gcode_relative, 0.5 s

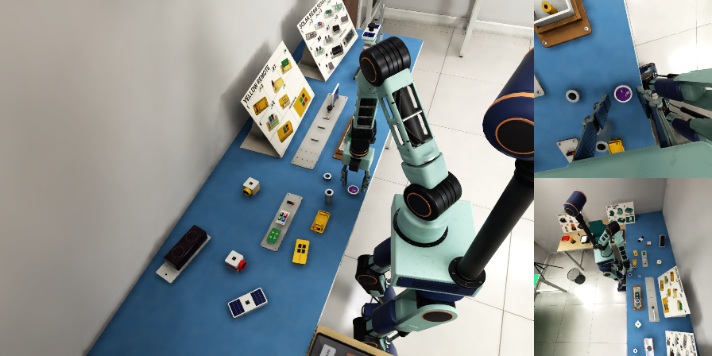R 214 -270 846, 0 0 -100, -97 24 0, 58. Base. Camera 265 686 2036, 18 -61 -77, -98 -19 -8

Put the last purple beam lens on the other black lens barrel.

G91 G1 X1.2 Y0.8 Z-19.5 A0.5 B-0.2 C0.5 S58.2
